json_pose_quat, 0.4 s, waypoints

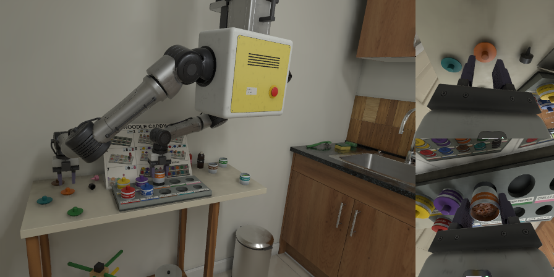R 315 158 75, 0 0 -100, -17 -99 0, 52. L 454 511 59, 0 0 -100, -17 -99 0, 36. Base. Camera -695 699 537, 76 -61 -24, -61 -79 8
{"right": {"position": [0.315, 0.158, 0.075], "rotation": [0.001, -0.996, 0.085, 0.001], "gripper": 0.052}, "left": {"position": [0.454, 0.511, 0.059], "rotation": [0.000, 0.997, -0.084, 0.000], "gripper": 0.036}, "base": [0.000, 0.000, 0.000]}

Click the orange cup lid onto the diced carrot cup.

{"right": {"gripper": 0.048}, "left": {"position": [0.454, 0.511, 0.050], "rotation": [-0.002, 0.996, -0.084, 0.001]}}
